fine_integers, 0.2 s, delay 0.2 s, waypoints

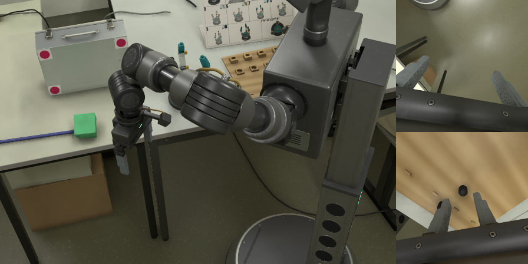R 203 -565 78, -1 0 -100, 15 -99 0, 40. L 358 455 484, 0 0 -100, 0 100 0, 110. Base. Camera -198 1213 1494, 31 -63 -71, -91 -42 -3
20324,-56539,7787,31307,2328,-84,4004,35843,45516,48417,-1,31410,-3,11000,0,0,0

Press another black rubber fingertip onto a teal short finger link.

19998,-56796,6871,31283,2362,-21,4004,35895,45527,48332,0,31417,-5,11000,37,-10,6
